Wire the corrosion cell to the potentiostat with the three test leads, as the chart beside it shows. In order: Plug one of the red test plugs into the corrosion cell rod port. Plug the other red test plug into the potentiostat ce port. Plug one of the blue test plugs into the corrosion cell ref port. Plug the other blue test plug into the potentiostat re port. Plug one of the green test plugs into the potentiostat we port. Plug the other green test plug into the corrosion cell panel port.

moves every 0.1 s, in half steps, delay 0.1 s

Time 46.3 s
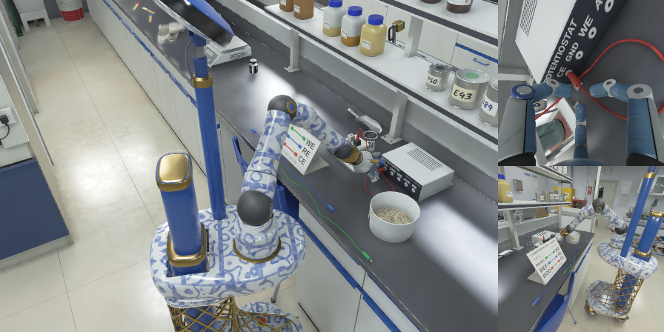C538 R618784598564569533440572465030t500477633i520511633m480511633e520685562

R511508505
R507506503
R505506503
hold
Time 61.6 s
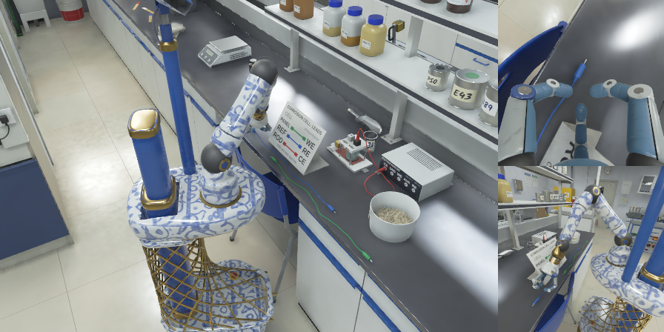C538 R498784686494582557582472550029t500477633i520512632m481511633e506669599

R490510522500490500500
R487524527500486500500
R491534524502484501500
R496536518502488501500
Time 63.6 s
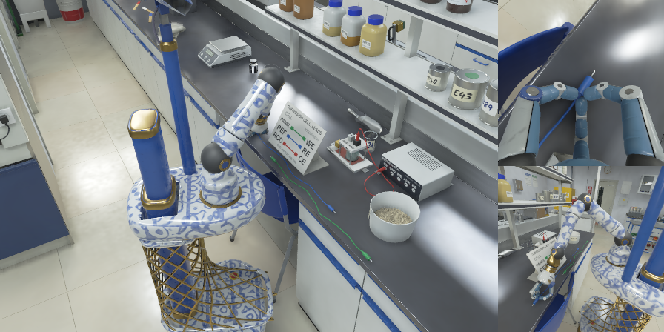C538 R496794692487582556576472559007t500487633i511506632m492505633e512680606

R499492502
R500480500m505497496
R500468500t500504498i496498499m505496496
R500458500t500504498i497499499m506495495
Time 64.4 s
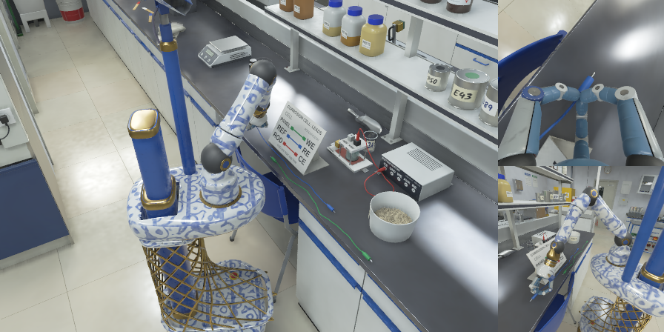C538 R496784692487582556576471559002t500489632i506503630m493506633e505672604

Rt500507495m510492491
R501496498t500508495i493497495m511492491
R503482493498500499500i492497495m512491490
R505466485496500498500
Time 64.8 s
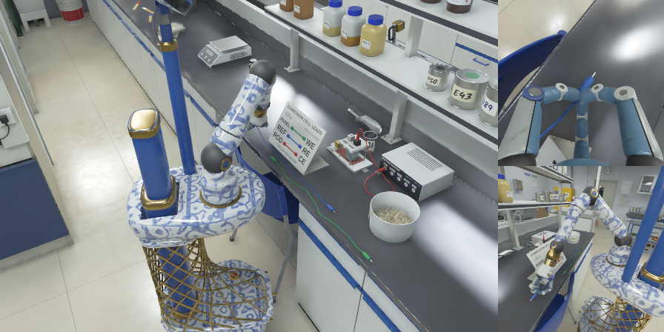C538 R496784692487582556576472559001t500489632i506502630m493506633e505672604

R508444473495500496500
R515428463494500495500
R519412449491498491500t500510493i491496493m514490488
R522400438487498490500t500511492i489495491m515489486
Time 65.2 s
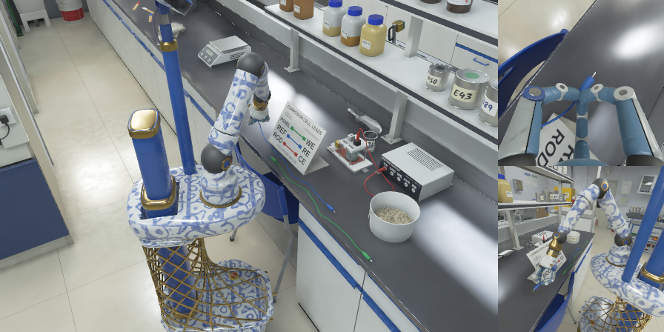C538 R499771685490584553575471560001t500490632i506502630m493506633e495662598

R526396429484500488500t500512492i488494491m516489485
R530402426482500487500t500512491i488494490m517488484
R535410419480498486500
R538416414478498485500
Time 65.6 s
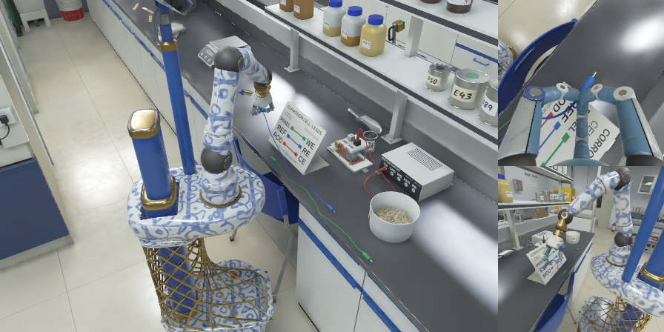C538 R504751670497590544572471563001t500490633i505502630m494506634e478650584

R542424409478500485500
R547430407476500485500
R552438403476498485500
R552446401474498484500
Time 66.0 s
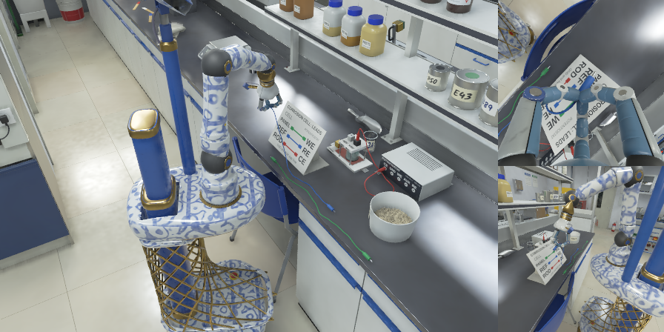C538 R513735651506595531569474568001t500490633i506502630m494506634e469645570

R554450397474498484500
R553454399474498484500
R558460399473498483500
R560464398472500485500
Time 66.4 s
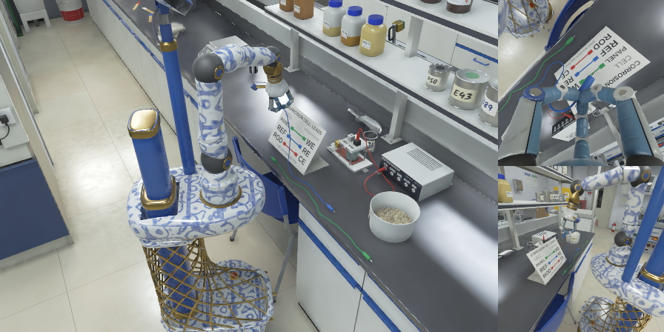C538 R524725629516598515565478573000t500490633i506502630m494506634e463644560

R566466400472500485500
R570470402472498485500
R573476404470498484500
R578482408470498484500
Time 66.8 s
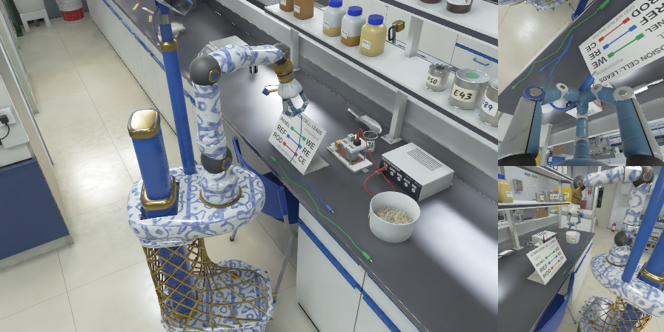C538 R538718607526596497562486577000t500490633i506502630m494506634e461644557

R586488414472500485500
R596494421472500485500
R607504444474500486500
R614512473473498487500
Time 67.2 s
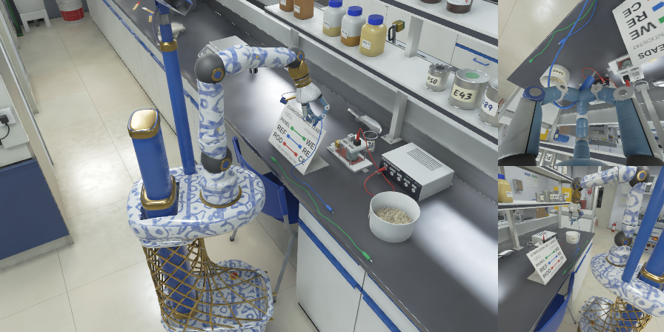C538 R556716589535591479560495580000t500490633i506502630m494506634e465644560

R612518514473498487500
R607524550474498486500e587532593
R594530579475498486500
R579534596477498487500
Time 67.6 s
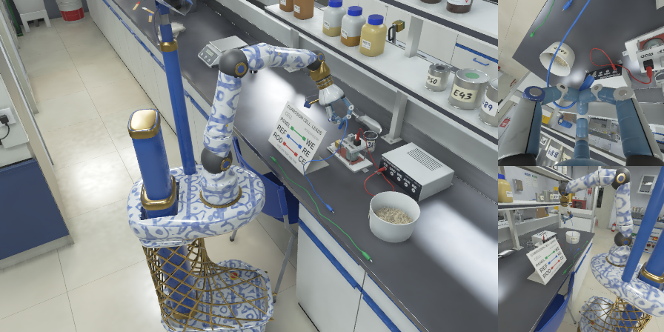C538 R579720593541583463560506580000t500490633i506502630m494506634e482648575

R567542604477498487500
R558548608478498490500
R545556611480498491500
R536562609483498490500
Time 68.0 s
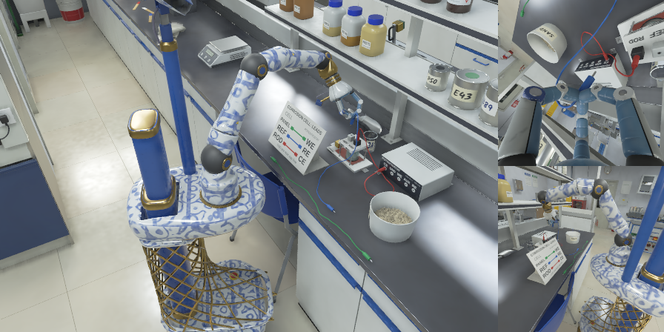C538 R593728614546574450560515578000t500490633i506502630m494506634e498663596

R525564598486498491500
R520564580490498493500
R513558557491498496500
R509552537
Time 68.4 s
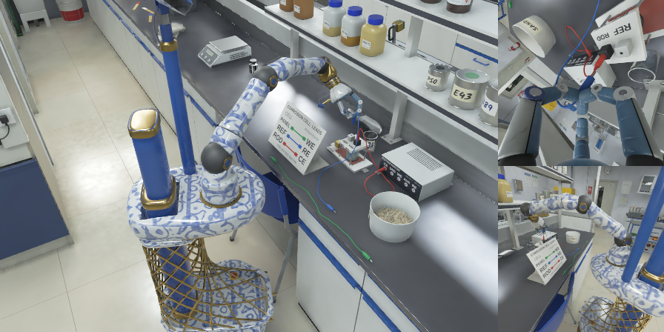C538 R599741632549566443561520577000t500490633i506502630m494506634e507683613

R505540522t500511492i489495492m515489486
R503528512499498497500t500509494i492497495m512490489
R501514507
hold
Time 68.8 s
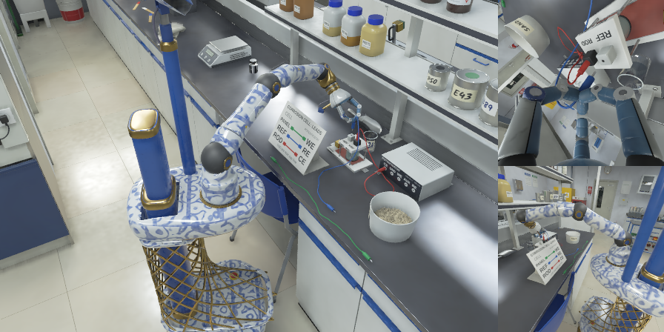C538 R600748636550564442561521577001t500490633i506502630m494506634e510692618

hold
hold
hold
R496510500500500496500
R491518500498500490500
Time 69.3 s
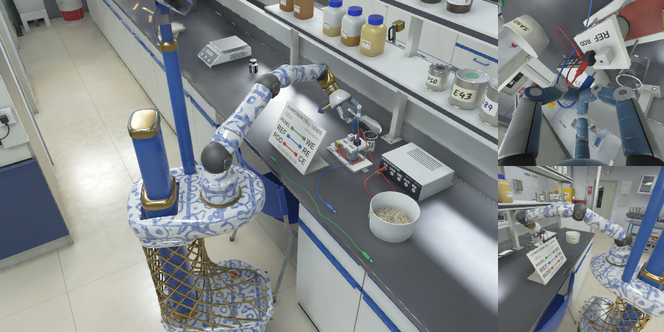C538 R600748637551564442561521577001t500490633i506502630m494506634e510693618

R490516502497500492500
R496510500498500495500
R500506500
hold
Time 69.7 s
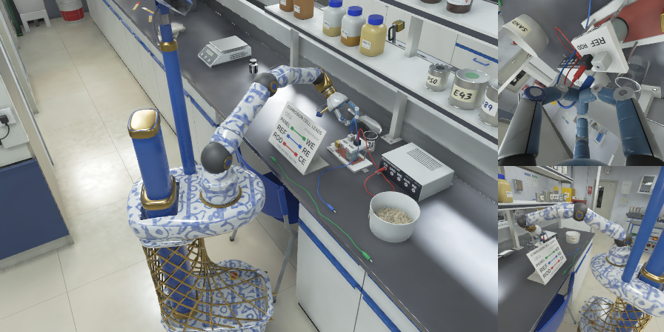C538 R598751637554561442562519576001t500490633i506502630m494506634e507692620

hold
hold
R498502499
R498506499
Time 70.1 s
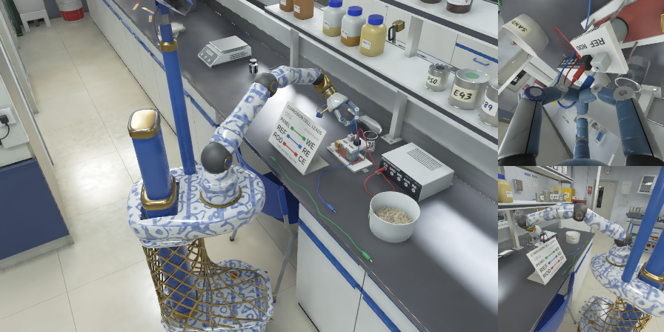C538 R598752637554560441562519576001t500490633i506502630m494506634e507693620

R500510500
R501510498
R501508498
R500508500
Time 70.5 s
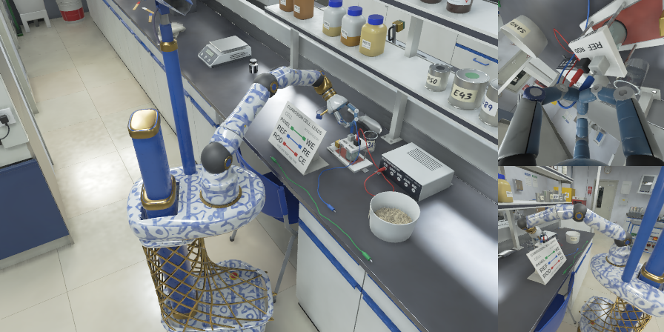C538 R598754637554560441562519576001t500490633i506502630m494506634e507693620

R500508500
R500510500
R500512500t500510493i490495493m514489487
R500514500t500511492i489495491m516488485
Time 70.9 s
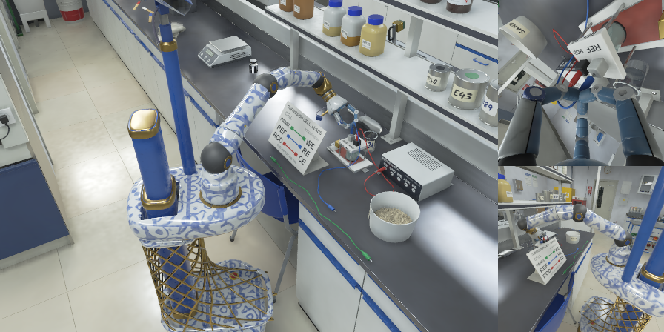C538 R598755637554560441562519576001t500490633i506502630m494506634e507694621

R501512498t500513491i487494490m517488484
R501514498
R503518499
R502520501i488494490
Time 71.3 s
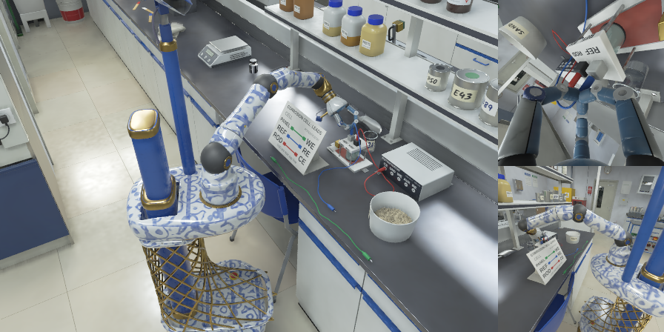C538 R598756636554560441562519576000t500490633i505502630m493506634e508694621

R502522501
R501520498
R501520498
hold
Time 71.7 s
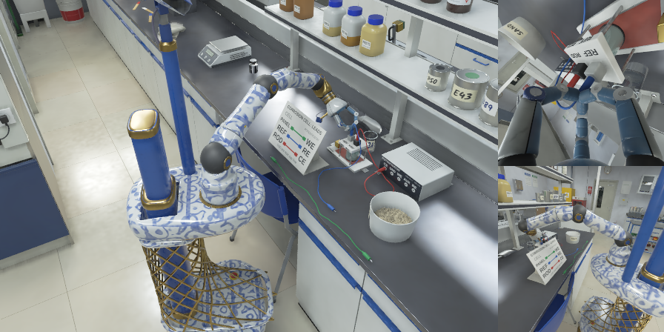C538 R598758636555560441562518576000t500490632i505502630m493506634e508695621

hold
R500512500
R500504500
R500498500
R500494500
hold
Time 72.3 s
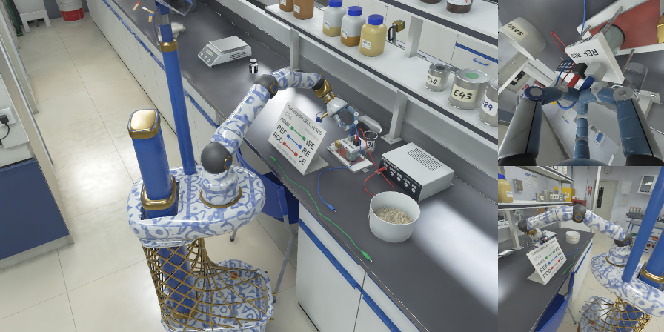C538 R598757636554560441562519576000t500490633i505502630m493506634e508695621

Rt500509494i491496494m514489488
Rt500510492i490495492m515488486
Rt500512491i488494490m516487484
Rm516487483
Rt500507494i492497494m511491488
Rt500498498i502502499m499497495
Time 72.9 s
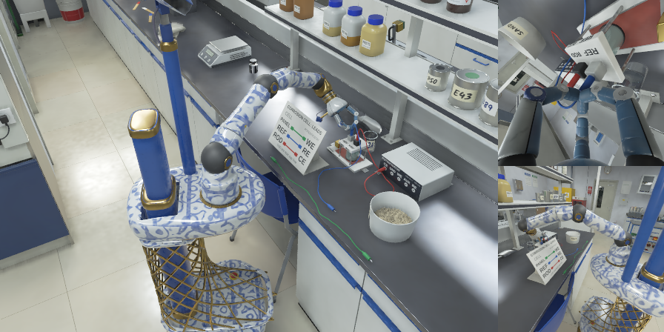C538 R599757636554561441562519576000t500491633i506502631m494507635e508694621

Rt500492500i509507501m491502497
Rt500491500i510507502m489503498
Rm489504500
Rt500497500m495502501
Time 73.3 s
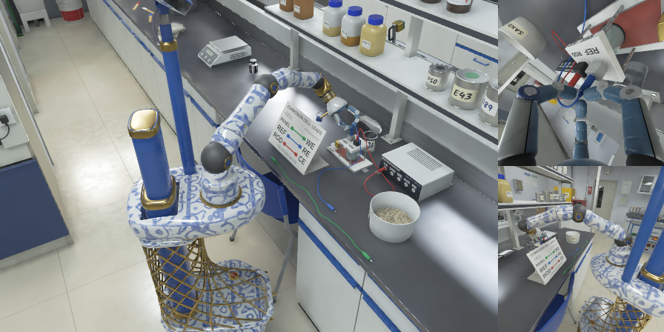C538 R598757636554560441562519576016t500483633i513508631m487508632e508694621

R501500498m499501501
R500498500
R497496503
R492492507t500497500i503502500m498501500
R484484515t500496500i504502500m497502500
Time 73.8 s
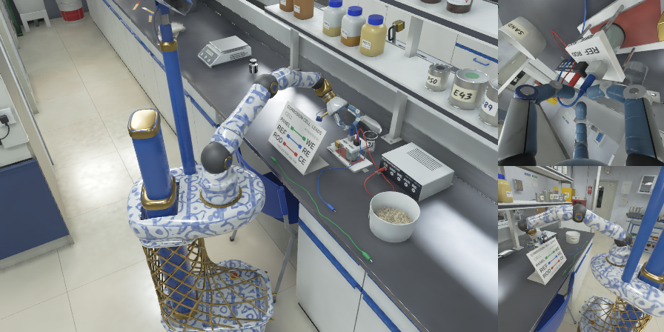C538 R598756637554560442562519576021t500481632i516509632m484510633e507694621

R479476521
R475472526m498501500
R476474524
R486484516
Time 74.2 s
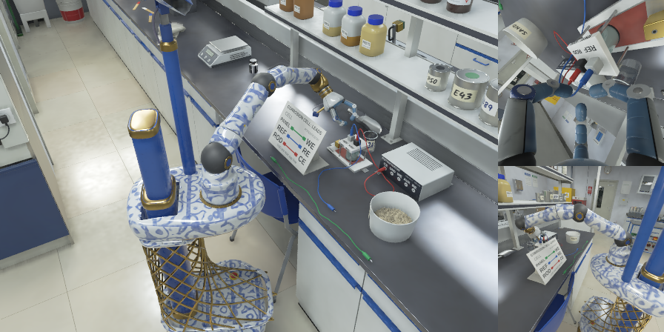C538 R594752641554561442562519577028t500478632i519511632m481511633e505693622

R496494505
hold
hold
R497482503500502500500
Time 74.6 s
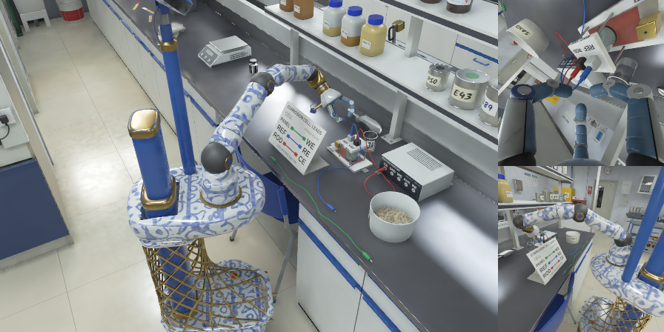C538 R593750643554561442562519576029t500477632i520511632m481511633e504693622

R494464504501504498500
R504452491508510493500
R513450471517518486500
R512460446524526480500
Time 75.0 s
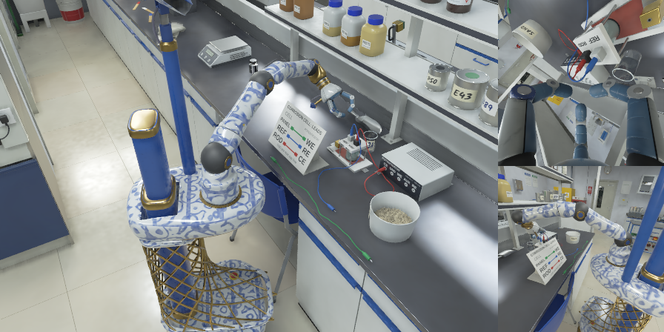C538 R593742642553561441566514574029t500477632i520511632m481511633e504691622

R501472426529534476500
R490482421532538473500
R482490424535540472500
R479494431535542472500
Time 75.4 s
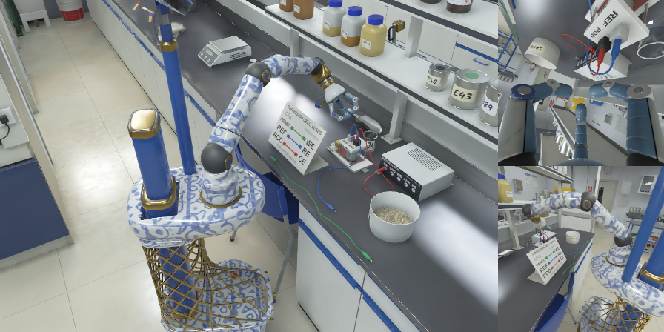C538 R592737627551564442582485555029t500477632i520511632m481511633e501679614

R477496434533542471500
R476498438532542473500
R476498438532544473500
R476502438532546473500
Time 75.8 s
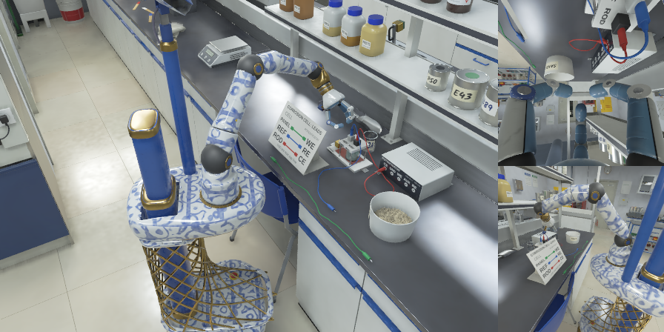C538 R587737613547567443588457521029t500477632i520511632m481511633e494668607

R476508443532546473500
R475512444532546473500
R476514447530544474500
R475518449530546474500
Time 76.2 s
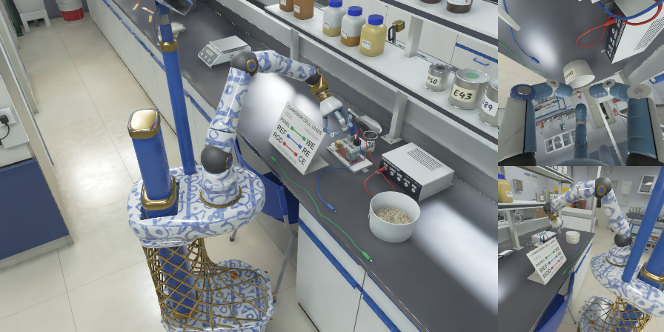C538 R581739601543571445577439481029t500477632i520511632m481511633e490662602

R475524449530548474500
R475528453528548473500
R474532455528548473500
R475536458528548473500
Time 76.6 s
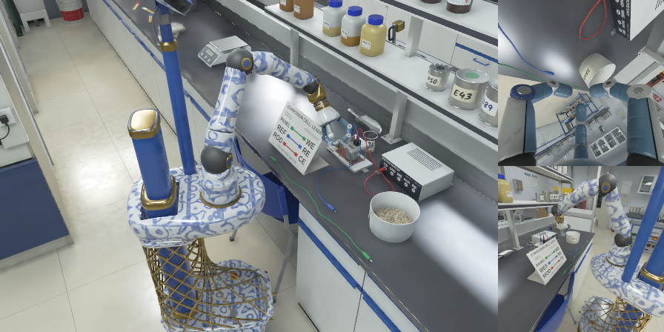C538 R576745591539575446550434445029t500477632i520511632m481511633e486659599

R475542460528548473500
R474546461525548474500
R472550465525548474500
R474554466525548474500
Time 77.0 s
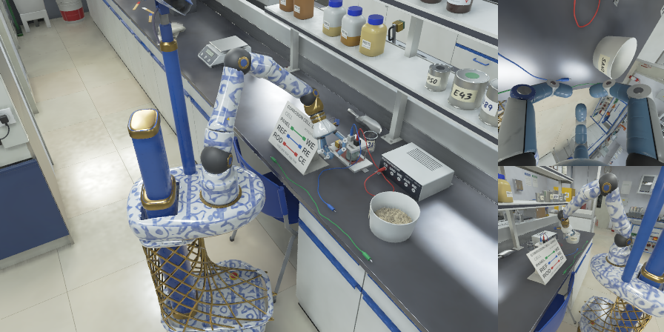C538 R570754582535577447513440421029t500477632i520511632m481511633e484658599

R475556469524548476500
R474560466523548478500
R474564466522548477500
R475564464520542481500
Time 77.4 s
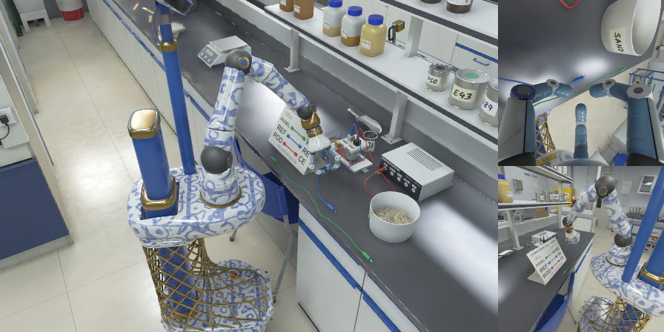C538 R564767575531580449473456414029t500477632i520511632m481511633e485661604

R478560468516536483500e508534541
R483550470513528486500e507536543
R490542478509520491500e511532534
R496532480504510495500e513524519
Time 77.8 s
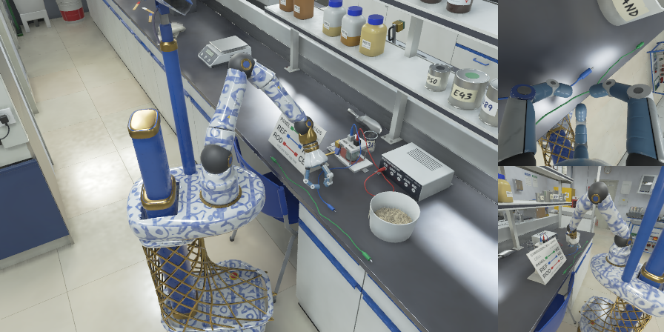C538 R560779569528582450448470420029t500477632i520511632m481511633e487668612

R499524484503504499500e512518512
Re506508505
hold
R500500500
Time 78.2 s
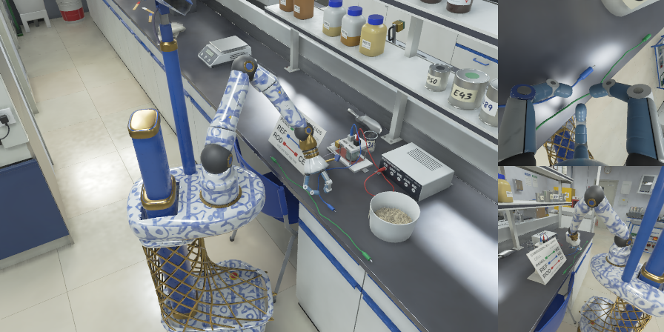C538 R560783567528582451445472422029t500477632i520511632m481511633e489672615

hold
R501502498
R505510494498498499500
R511520485499496497500
R515530478501496498500
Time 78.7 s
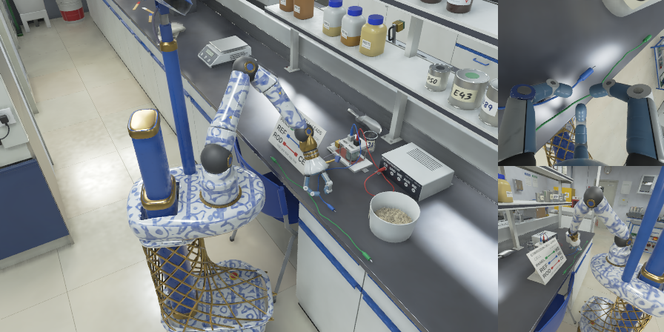C538 R560785566528582450445471421029t500477632i520511632m481511633e490673616

R516536474500494500500
R515534476
R510526483
R506518487
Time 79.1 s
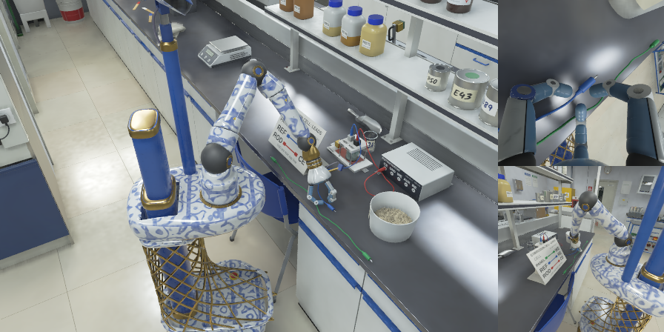C538 R564792561530582451447471420029t500477632i520511632m481511633e497678616

R505512494t500504500i498499500m503498500
R503510495t500506500i496498500m504497500
R502510496
Rt500504500i496498500m503497500
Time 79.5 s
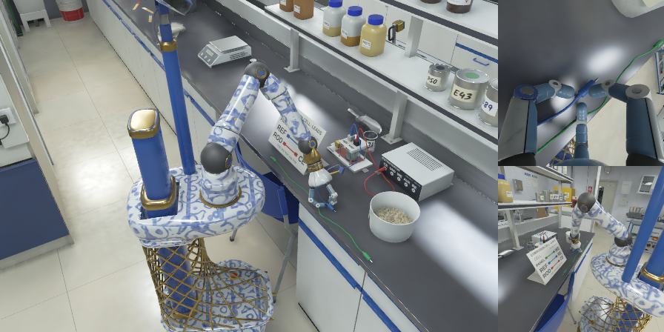C538 R564793560530582451448472420022t500482632i518510632m484511632e500680616

Rt500503500i496498500m503497500
Rt500503500i496498500m503496500
Rt500503501i496498500m502496501
Rt500503501i496498500m502496501
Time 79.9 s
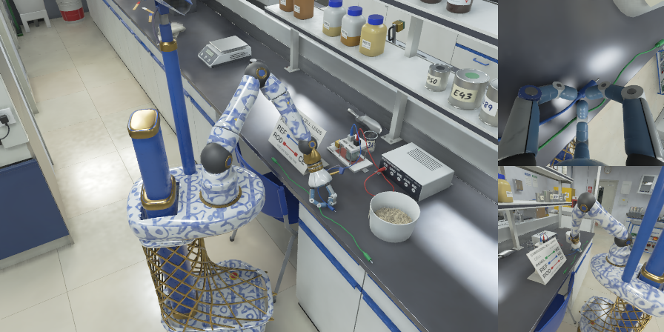C538 R564794560530582452448472420013t500486632i513508632m489509632e500680615

Rt500504501i500499500m502496501
Rt500504500i501500500m502496501
Rt500505500m503496501
Rt500502499i497498499m501497499
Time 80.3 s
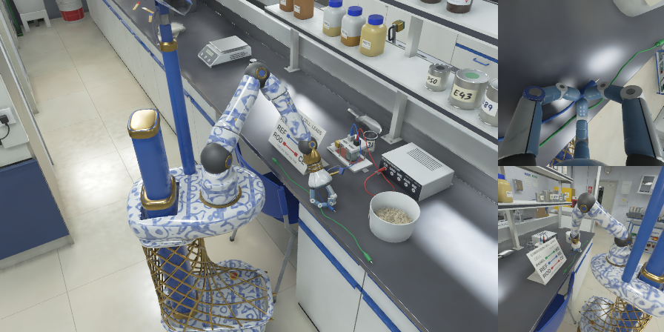C538 R564794559530582451448471420008t500490633i513508632m492507632e500680616

Rt500503497i494496497m503496496
R503500499t500503497i493496497m504495496
R503492499
R500480500t500504498
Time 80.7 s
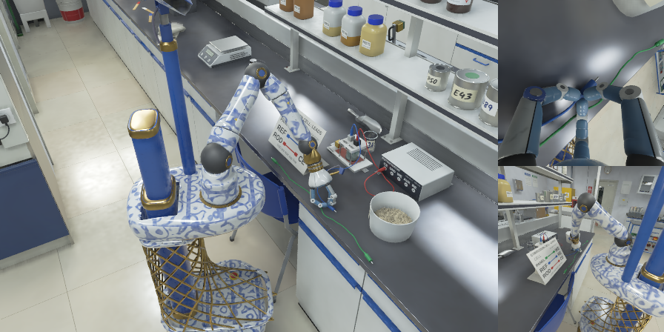C538 R564793559530582451448471420006t500490633i511506631m492507633e500680616

R500470500t500505497i496498498m506495495
R500460500i496498498
R501458498t500506496i496498498m507494494
R498472499t500506496i496498498m508493494
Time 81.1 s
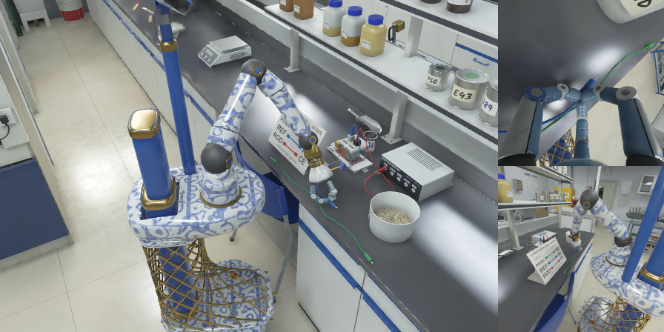C538 R565787559530582451448472420002t500491632i507504629m492507633e497676614

Rt500507496m509493493
Rt500507495i495497497m509492492
Rt500508494m510492491
Rt500509494i494496496m511491491
R502496501
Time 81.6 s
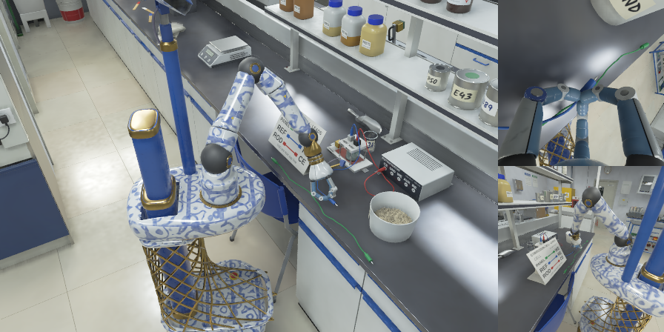C538 R564784559530582451448471420001t500491633i506504629m492507633e495673613

R504480500
R511466501498498499500i493496495m512491490
R531464505497488501500e498480479
R552472511494474504500e513486477
